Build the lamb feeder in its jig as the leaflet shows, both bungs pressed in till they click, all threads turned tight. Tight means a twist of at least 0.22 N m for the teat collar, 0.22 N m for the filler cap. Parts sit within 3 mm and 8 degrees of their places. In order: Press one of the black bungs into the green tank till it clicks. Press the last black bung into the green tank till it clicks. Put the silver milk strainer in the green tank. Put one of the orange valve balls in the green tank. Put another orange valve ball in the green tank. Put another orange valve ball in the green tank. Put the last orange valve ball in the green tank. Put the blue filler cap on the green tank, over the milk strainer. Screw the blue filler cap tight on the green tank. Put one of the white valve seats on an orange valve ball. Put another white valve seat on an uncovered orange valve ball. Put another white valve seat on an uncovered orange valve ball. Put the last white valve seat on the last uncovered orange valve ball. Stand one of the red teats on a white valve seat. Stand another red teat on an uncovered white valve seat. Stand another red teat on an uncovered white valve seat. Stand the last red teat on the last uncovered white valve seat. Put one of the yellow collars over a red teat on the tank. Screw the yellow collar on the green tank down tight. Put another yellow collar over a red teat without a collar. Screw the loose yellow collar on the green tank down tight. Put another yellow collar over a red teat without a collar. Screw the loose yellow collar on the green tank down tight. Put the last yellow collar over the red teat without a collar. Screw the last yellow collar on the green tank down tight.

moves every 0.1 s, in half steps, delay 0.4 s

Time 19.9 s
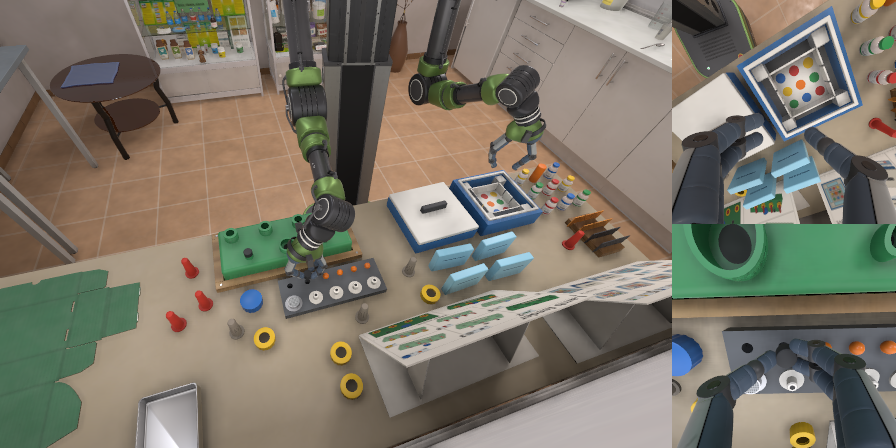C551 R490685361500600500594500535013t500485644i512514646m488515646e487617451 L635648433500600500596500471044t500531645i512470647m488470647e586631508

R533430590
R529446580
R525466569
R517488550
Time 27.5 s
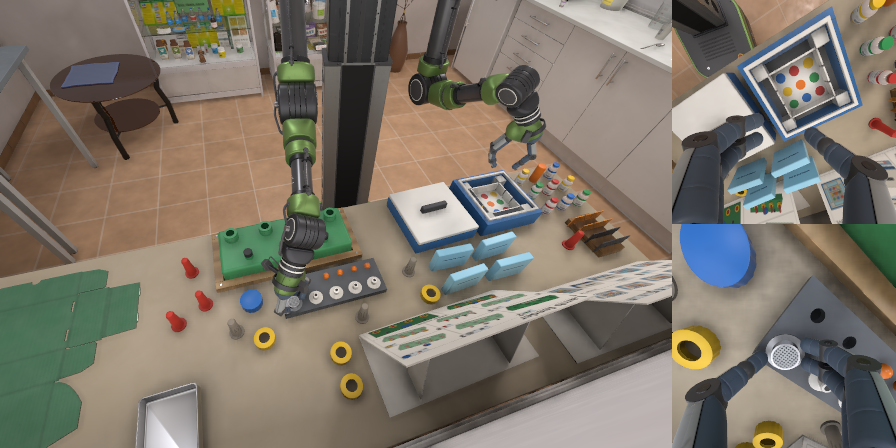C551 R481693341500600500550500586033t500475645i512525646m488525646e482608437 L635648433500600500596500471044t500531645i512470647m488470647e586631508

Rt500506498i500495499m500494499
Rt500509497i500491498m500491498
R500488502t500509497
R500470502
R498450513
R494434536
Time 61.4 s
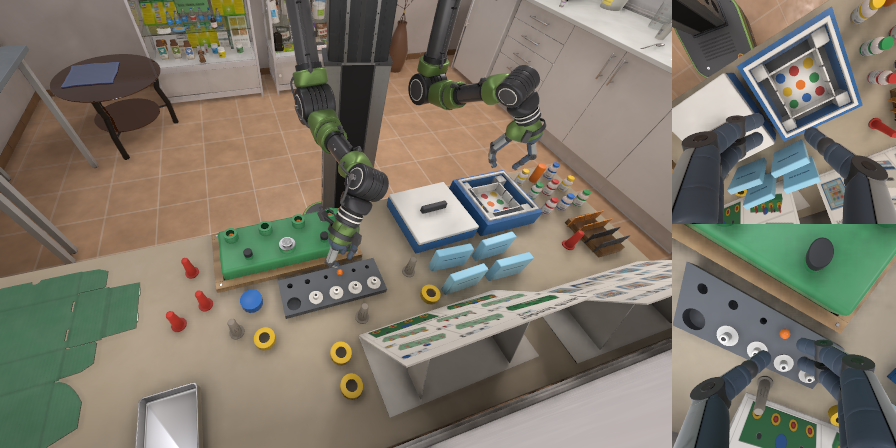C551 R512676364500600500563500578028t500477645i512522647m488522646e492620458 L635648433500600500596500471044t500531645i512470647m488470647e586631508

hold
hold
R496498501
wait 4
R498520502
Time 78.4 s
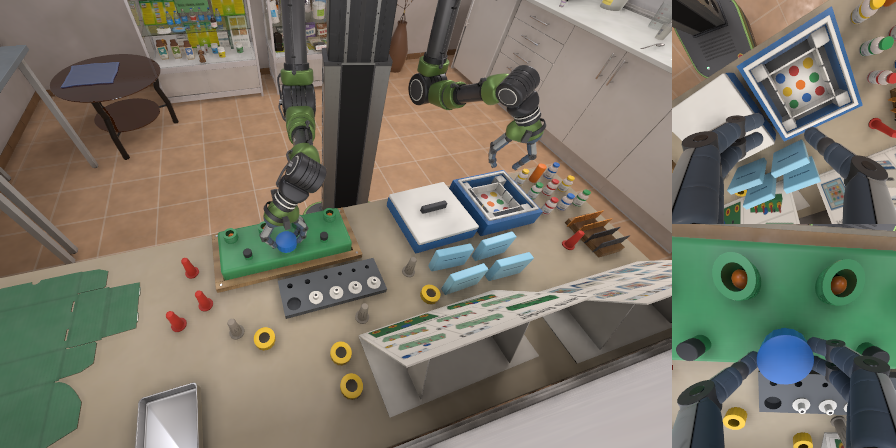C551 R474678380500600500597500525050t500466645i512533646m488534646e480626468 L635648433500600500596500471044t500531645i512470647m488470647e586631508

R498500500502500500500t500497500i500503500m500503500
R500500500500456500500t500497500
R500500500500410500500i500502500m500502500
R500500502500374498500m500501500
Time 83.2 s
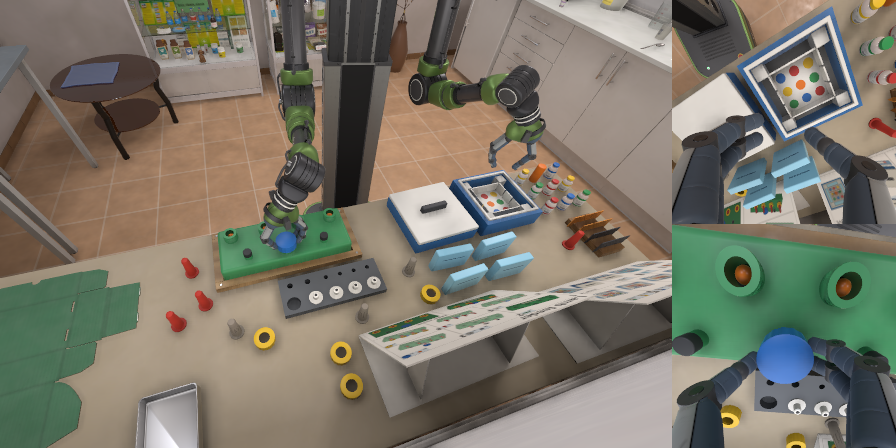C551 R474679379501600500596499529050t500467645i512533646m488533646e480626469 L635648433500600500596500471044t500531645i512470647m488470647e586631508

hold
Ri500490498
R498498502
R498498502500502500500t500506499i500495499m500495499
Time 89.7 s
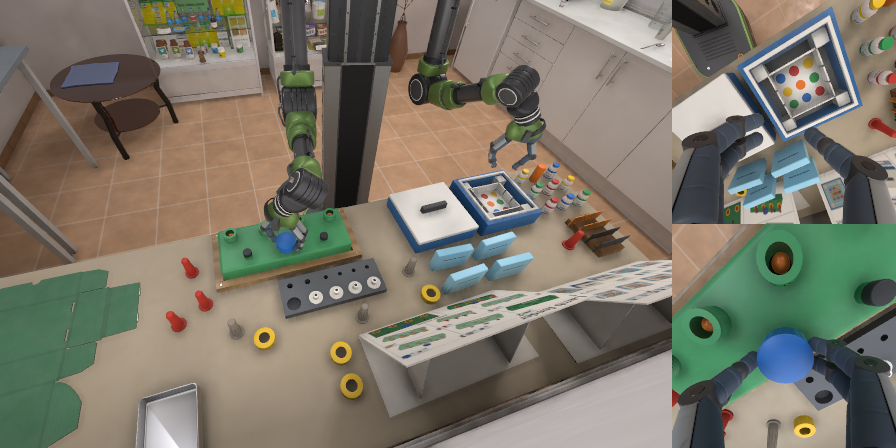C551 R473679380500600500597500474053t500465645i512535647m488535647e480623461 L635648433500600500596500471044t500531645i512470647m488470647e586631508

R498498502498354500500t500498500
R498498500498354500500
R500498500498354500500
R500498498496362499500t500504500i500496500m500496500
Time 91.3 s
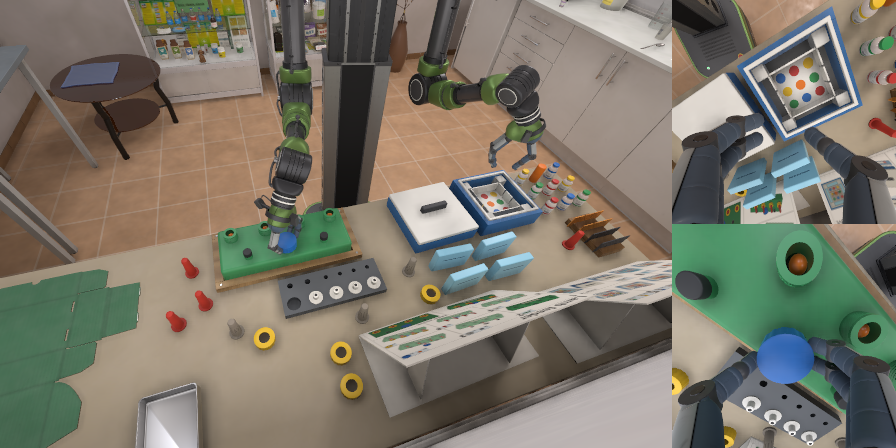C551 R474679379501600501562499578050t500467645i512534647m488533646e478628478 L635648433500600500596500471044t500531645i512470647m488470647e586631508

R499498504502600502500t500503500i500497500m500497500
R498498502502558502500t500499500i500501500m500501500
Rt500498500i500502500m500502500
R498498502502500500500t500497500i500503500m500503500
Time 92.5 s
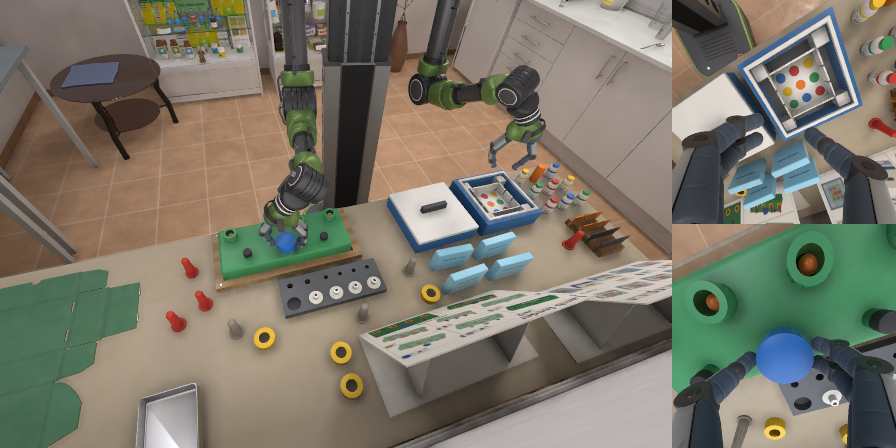C551 R474680379500600501597499523059t500462645i512538647m488538647e479627471 L635648433500600500596500471044t500531645i512470647m488470647e586631508

R500496498496402499500t500505500i500495500m500495500
Rt500505500i500495500m500495500
Rt500502500i500498500m500498500
R498498502498504498500t500508499i500493499m500493499
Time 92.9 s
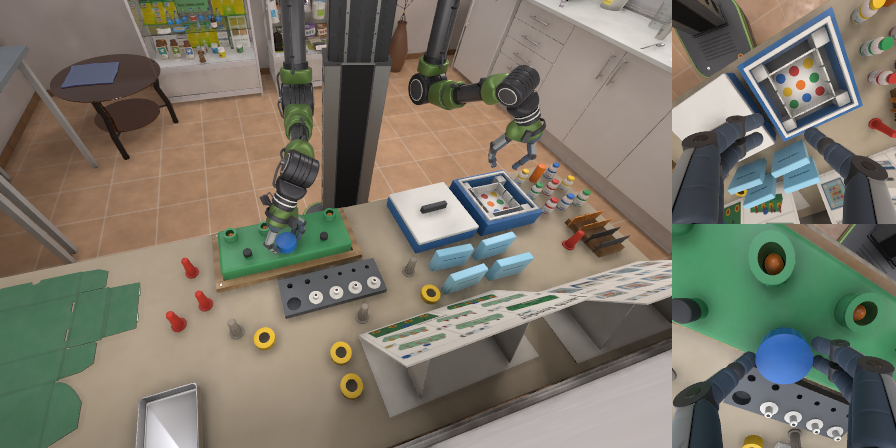C551 R474680380500600502549498587060t500461645i512538647m488538647e477629481 L635648433500600500596500471044t500531645i512470647m488470647e586631508

R498500502500546500500t500514496i500488497m500488497
R496500503500590500500t500517496i500485497m500486497
R498500502500622500500t500514496i500488497m500488497
R496498503498638500500t500515497i500488498m500488498
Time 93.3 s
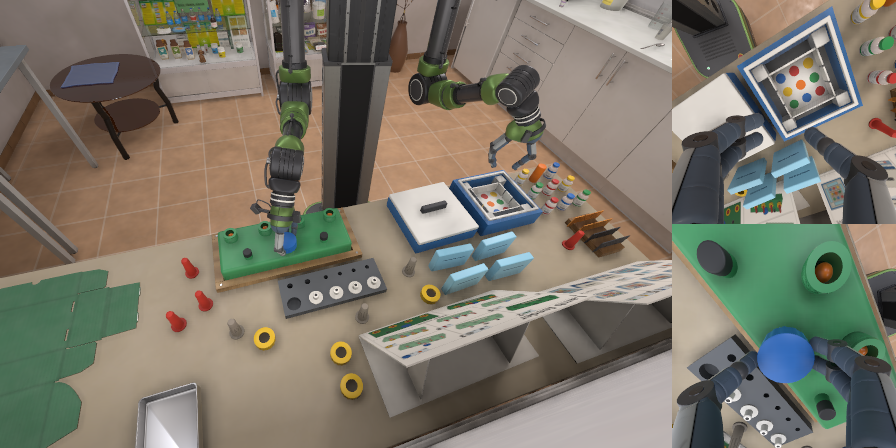C551 R474679379500600500519500598053t500465645i512536647m488535647e476629483 L635648433500600500596500471044t500531645i512470647m488470647e586631508

R498498502498642502500t500514497
R498498502500644502500t500513497i500489498m500489498
R498498502500644502500
R498498502500636502500
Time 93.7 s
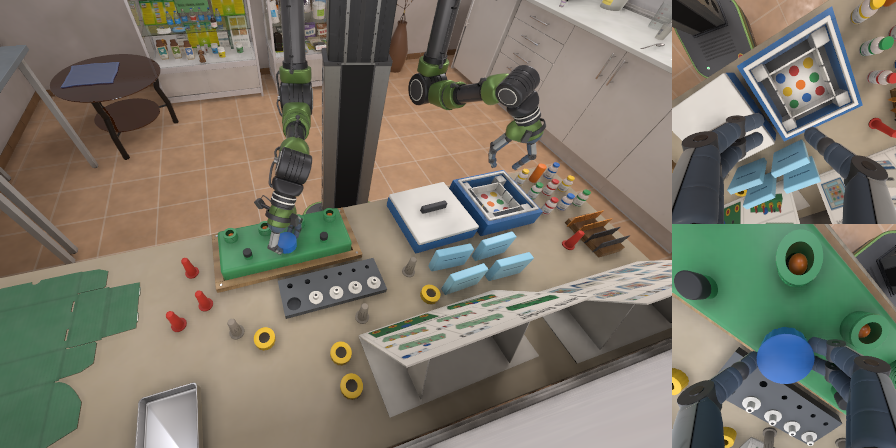C551 R474680379501600501562499578050t500467645i512534646m488533646e478628478 L635648433500600500596500471044t500531645i512470647m488470647e586631508

R498498502500598502500t500513498
hold
hold
hold
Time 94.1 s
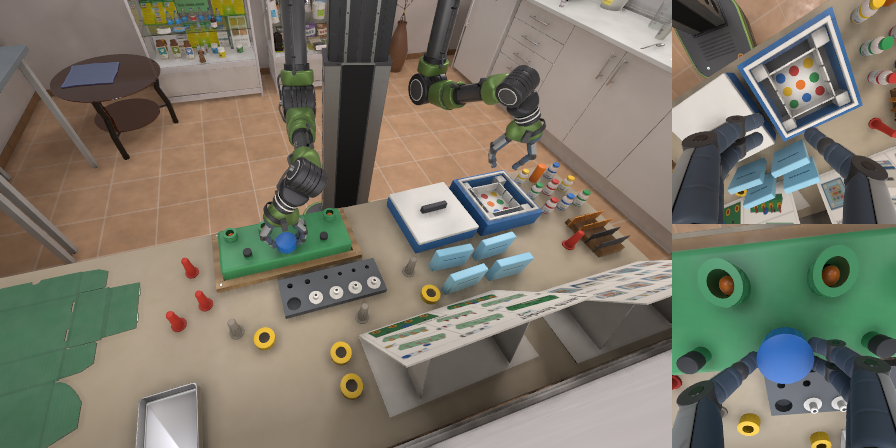C551 R473680380501600500600499509050t500467645i512534646m488533646e480625466 L635648433500600500596500471044t500531645i512470647m488470647e586631508

Rt500512498i500490499m500490499
hold
R500498502500502500500t500506499i500495499m500495499
R500498502500504500500t500499500i500499500m500499500
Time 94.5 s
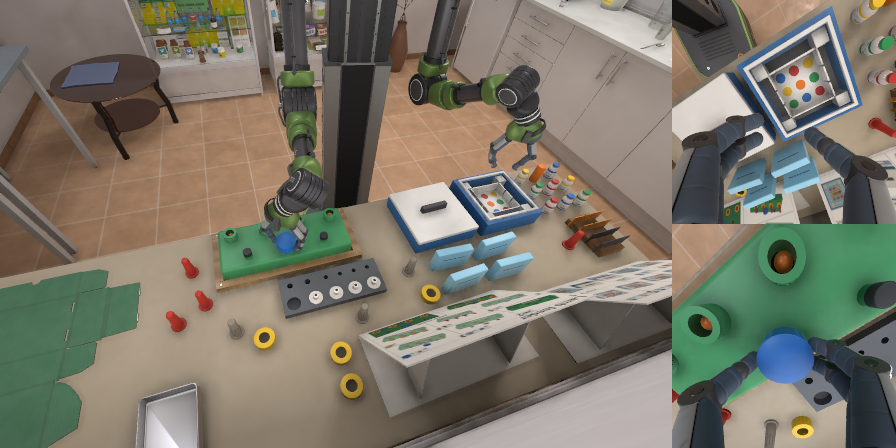C551 R473680380500600500597500476050t500467645i512534646m488533646e480623462 L635648433500600500596500471044t500531645i512470647m488470647e586631508

Rt500498500i500501500m500501500
R500498502500504500500t500497500i500503500m500503500
R500498502500478500500t500497500i500504500m500504500
R500500500500432500500
R500500500500390500500t500498500i500501500m500502500
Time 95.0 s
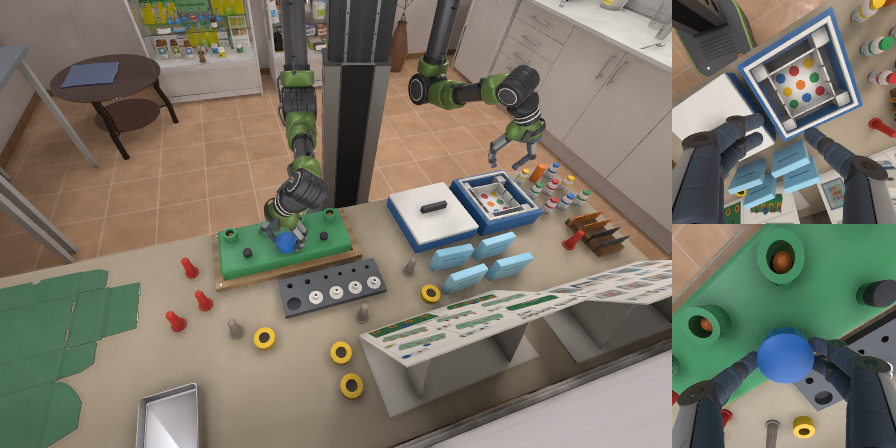C551 R473680380500600500597500475052t500465645i512535647m488534647e480623461 L635648433500600500596500471044t500531645i512470647m488470647e586631508

R498500502500364500500
R498498502498356500500
R498498502498354500500
R500498500498356500500
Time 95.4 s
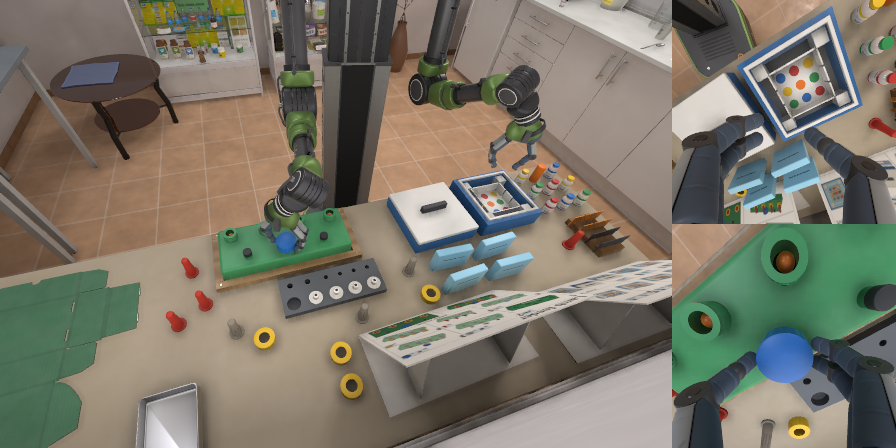C551 R474680379500600500600500494059t500462645i512538647m488538647e480625466 L635648433500600500596500471044t500531645i512470647m488470647e586631508

R500498498498358498500
R500498498496380499500t500505500i500495500m500495500
R498496498494424499500
R498496500496466499500t500505500i500495500m500495500
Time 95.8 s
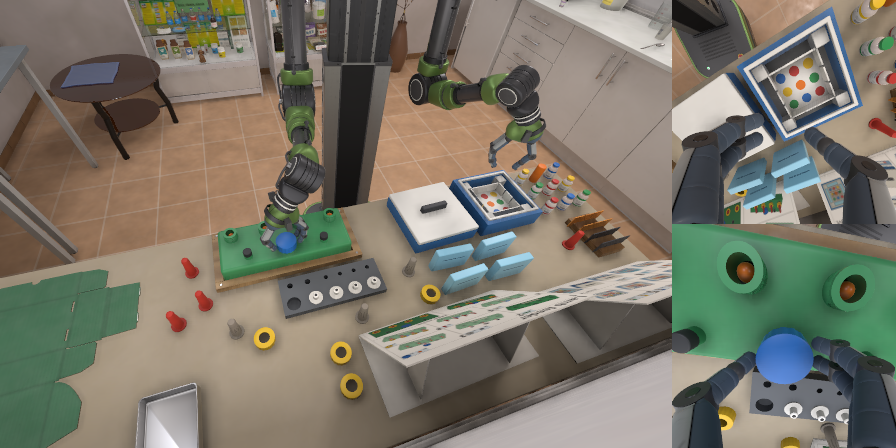C551 R474680380500600502573499568059t500462645i512538647m488538647e478628478 L635648433500600500596500471044t500531645i512470647m488470647e586631508

Rt500501500i500498500m500499500
R498498500500520500500t500507499i500493499m500494499
R498500502500564500500t500513497i500488498m500489498
R498500502500604500500t500516496i500486497m500486497
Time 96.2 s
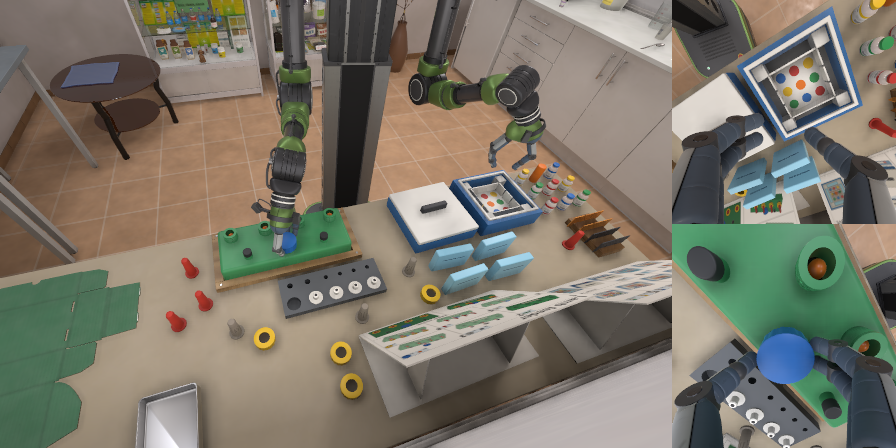C551 R474680379500600501521500598053t500465645i512536647m488535647e476629483 L635648433500600500596500471044t500531645i512470647m488470647e586631508

R498498502500630500500t500514496m500487497
R498498502498640500500t500515497
R498498502498644502500t500514497i500488498m500488498
R498498502500644502500t500513497i500489498m500489498
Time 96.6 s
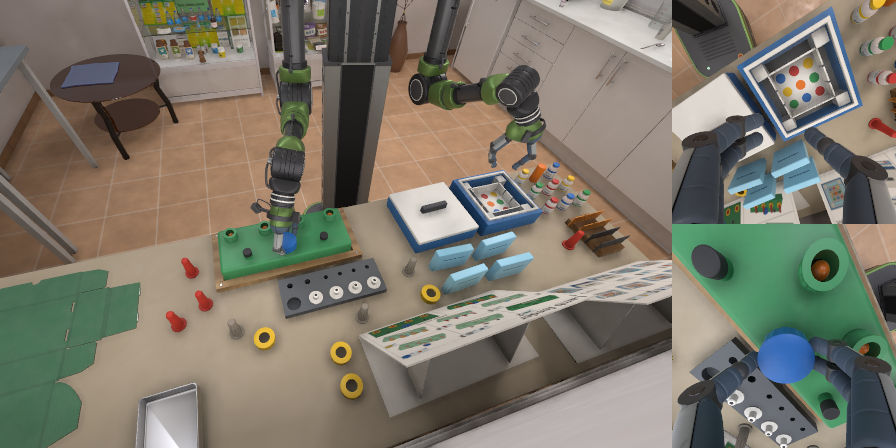C551 R474680379500600501537499593050t500467645i512534647m488534647e477629481 L635648433500600500596500471044t500531645i512470647m488470647e586631508

R498498502500644502500
R498498502502624502500t500507499i500494499m500494499
R500498502502584502500t500501500i500499500m500499500
R500498502502544502500t500499500i500501500m500501500
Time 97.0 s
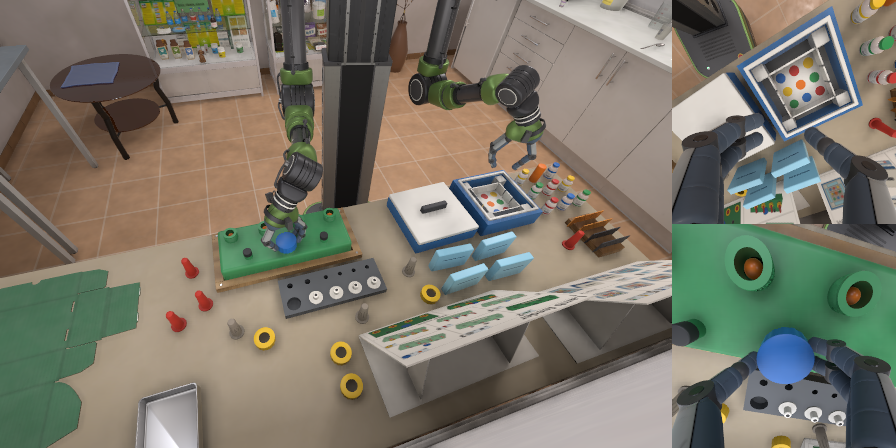C551 R473680380501600500591499540050t500467645i512534646m488533646e479627471 L635648433500600500596500471044t500531645i512470647m488470647e586631508

Rt500498500i500502500m500503500
R500498502500484500500t500497500i500503500m500503500
R500498502500436498500i500503500m500503500
R500498502502394498500
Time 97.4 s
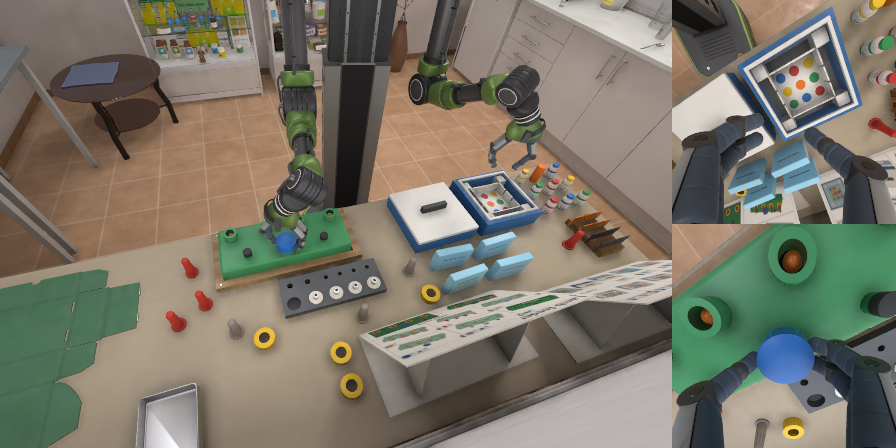C551 R473680380500600499597500478052t500466645i512535647m488534647e480623462 L635648433500600500596500471044t500531645i512470647m488470647e586631508

R500498502500366500500t500498500i500501500m500501500
R498498500500358500500
R498498500498354500500
R498498500498354500500
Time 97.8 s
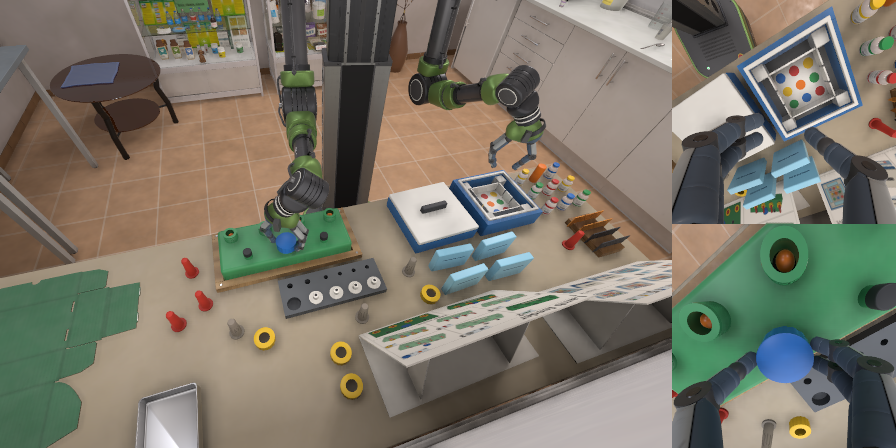C551 R474680379500600500600500492058t500463645i512538646m488537647e480625466 L635648433500600500596500471044t500531645i512470647m488470647e586631508

R500498500496356501500
R500498498494376499500t500505501i500495500m500495500
R500498498494422499500
Ri500495500m500495500
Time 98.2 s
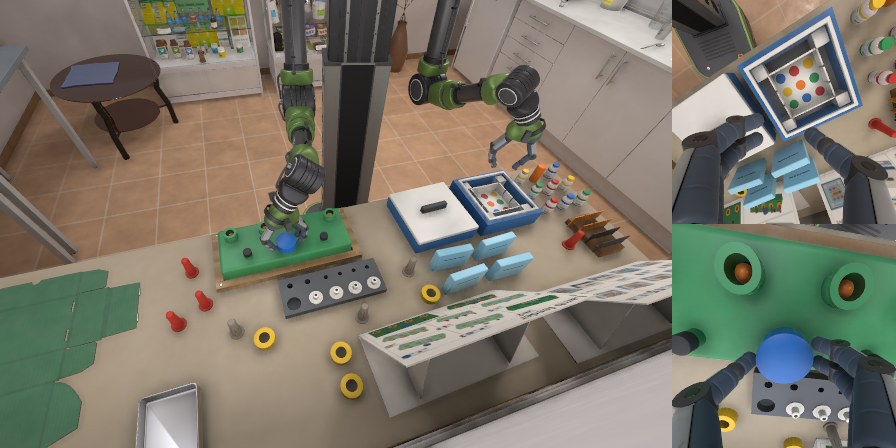C551 R474680379501600502575498566059t500462645i512538646m488538647e478628477 L635648433500600500596500471044t500531645i512470647m488470647e586631508

Rt500501500i500499500m500499500
R498498502500516500500t500506498i500494499m500494499
R498500502502558500500t500513497i500488498m500489498
R498500502502600500500t500516495i500485497m500486497
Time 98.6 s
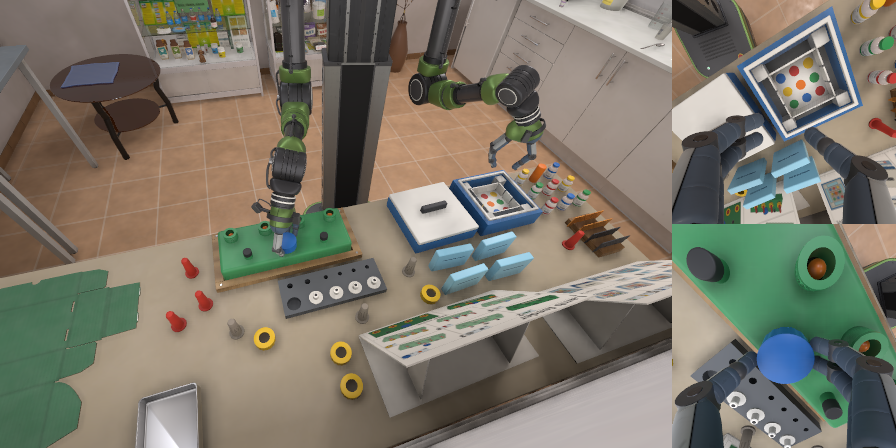C551 R474680379500600500521500598053t500465646i512536647m488535647e476629483 L635648433500600500596500471044t500531645i512470647m488470647e586631508

R498498502500628500500t500514497i500487498
R496498503498640500500t500515497i500487498m500487498
R498498502498644502500t500514497i500488498m500488498
R498498502500644502500
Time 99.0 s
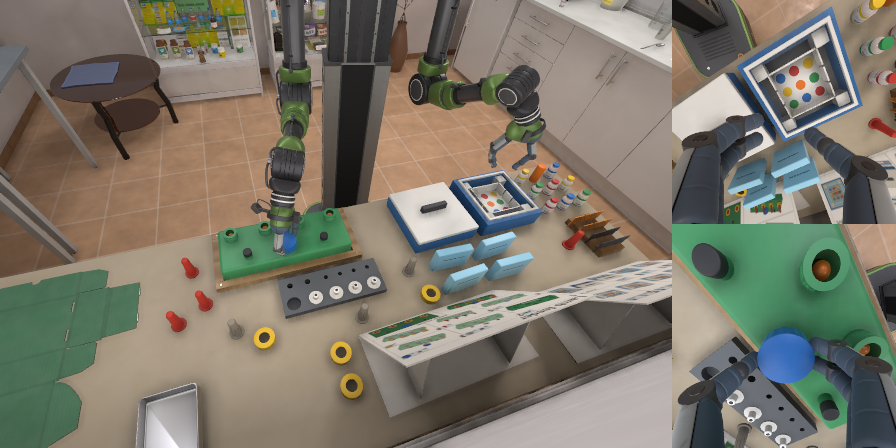C551 R474680379500600501535499594050t500467645i512535646m488534646e477629481 L635648433500600500596500471044t500531645i512470647m488470647e586631508

R498498502500644502500t500513497i500489498m500489498
R499498504500626502500
R499498504500586502500t500512498
Ri500490499m500490499
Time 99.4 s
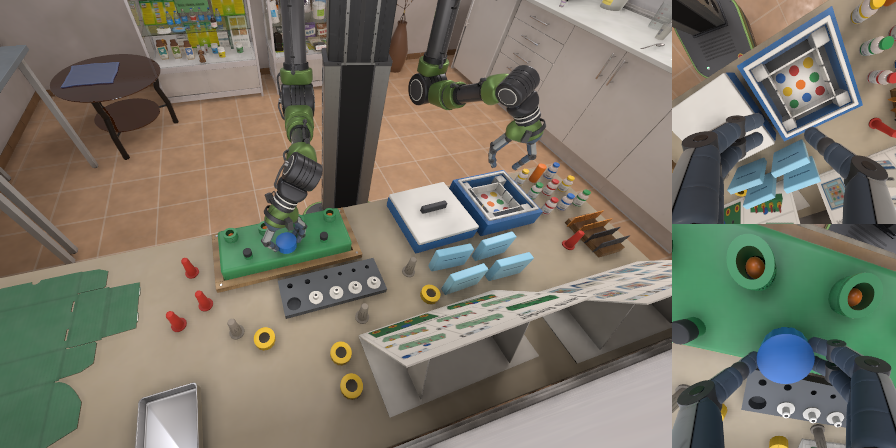C551 R474680379501600500591499542050t500467645i512534646m488533646e479627471 L635648433500600500596500471044t500531645i512470647m488470647e586631508

hold
hold
R500498502m500490498
Rt500510498i500491498m500491498
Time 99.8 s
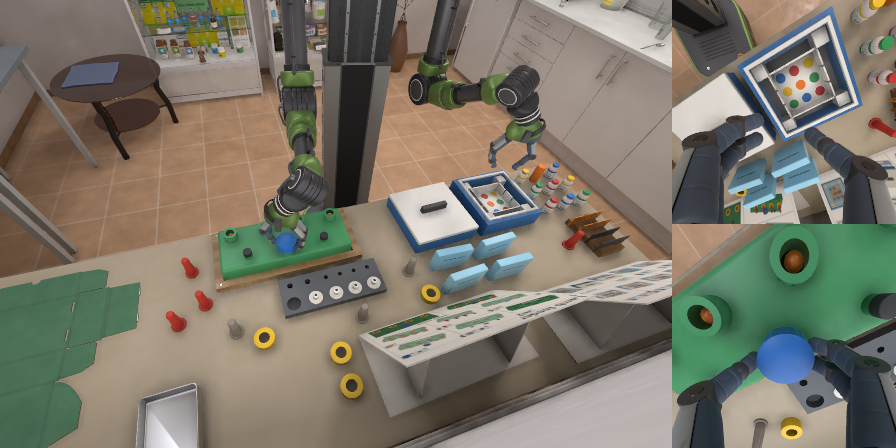C551 R473680380500600499598500479050t500467645i512534646m488533646e480624462 L635648433500600500596500471044t500531645i512470647m488470647e586631508

R500498502502502500500t500504499i500496499m500496499
R500498502500504500500t500499500i500501500m500501500
R500498502500504500500t500498500i500502500m500502500
R500498502500500500500t500497500i500503500m500503500
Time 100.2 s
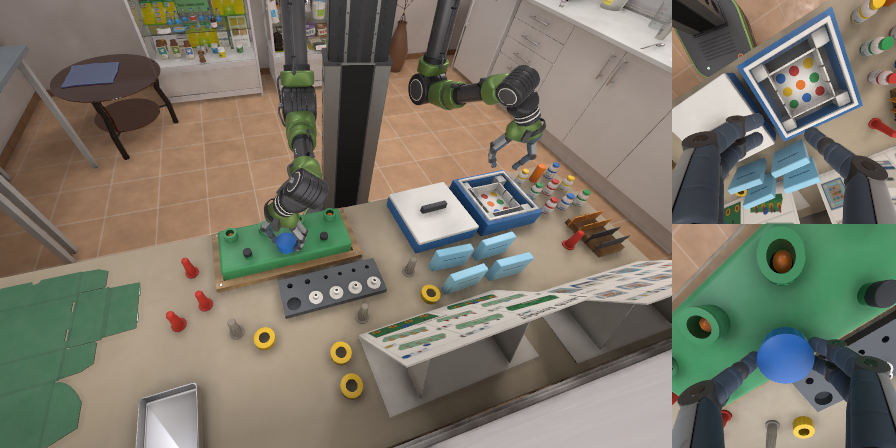C551 R473680380500600499597500476050t500467645i512534647m488534647e480623462 L635648433500600500596500471044t500531645i512470647m488470647e586631508

R500498502500464500500t500497500i500503500m500503500
R500498500500418500500m500503500
R498500500500380500500t500498500i500501500
R498500502500362500500m500501500
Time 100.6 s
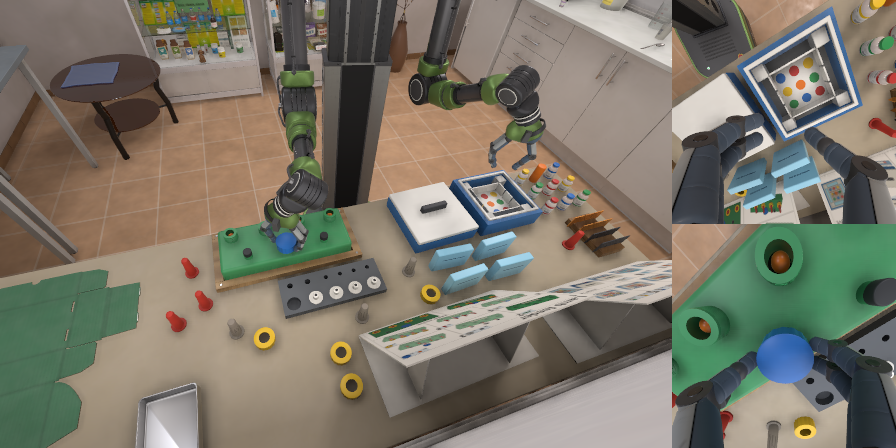C551 R473680380500600500597500474055t500464645i512536646m488536647e480623461 L635648433500600500596500471044t500531645i512470647m488470647e586631508

R498498502498356500500
R500498500498354500500
R500498500496356501500
R500498498496360501500t500501500i500498500m500498500
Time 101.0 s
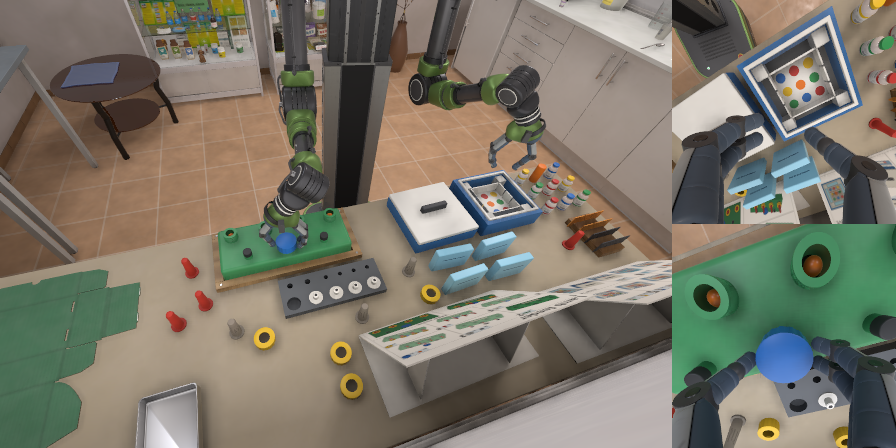C551 R474680379501600501596499529059t500462645i512538646m488538647e480626470 L635648433500600500596500471044t500531645i512470647m488470647e586631508

R498498498496392499500t500505500i500495500m500495500
R498496498496438499500
Rt500501500i500499500m500499500
R500498500498496498500t500503500i500496500m500497500
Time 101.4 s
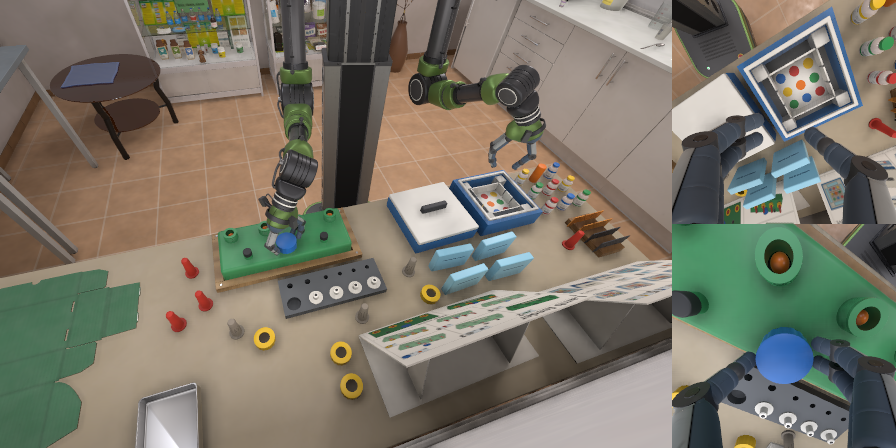C551 R474680380500600502544498590059t500462645i512538646m488538647e477629481 L635648433500600500596500471044t500531645i512470647m488470647e586631508

R498500502500532500500t500510498i500491498m500491498
R498500502500576500500t500517496i500485497m500486497
R498500502500616500500
R498498502498636500500t500516497i500486498m500486498
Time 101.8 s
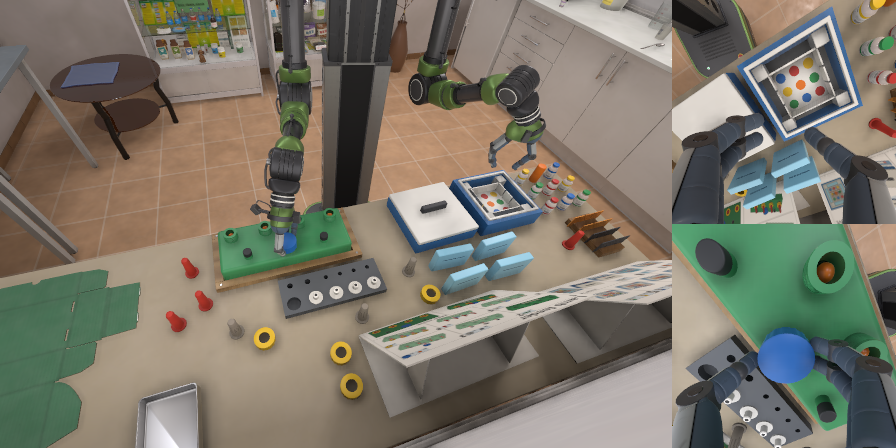C551 R474680379500600500519500598054t500465645i512536647m488536647e476629483 L635648433500600500596500471044t500531645i512470647m488470647e586631508

R498498502498642502500t500515497m500487498
R498498502500644502500t500514497i500487498m500488498
R498498502500644502500t500513497i500488498m500489498
R498498502500642502500t500512498i500490499m500490499
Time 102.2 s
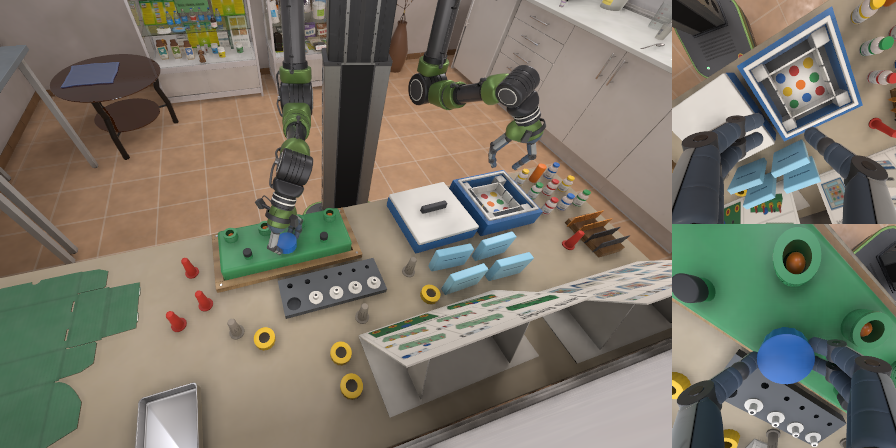C551 R474680379501600501565499576050t500467645i512534646m488534646e478629479 L635648433500600500596500471044t500531645i512470647m488470647e586631508

R498498502500612502500t500505499i500495499m500496499
R498498502502572502500t500499500i500501500m500501500
Rt500498500i500502500m500502500
Rt500497500i500503500m500503500
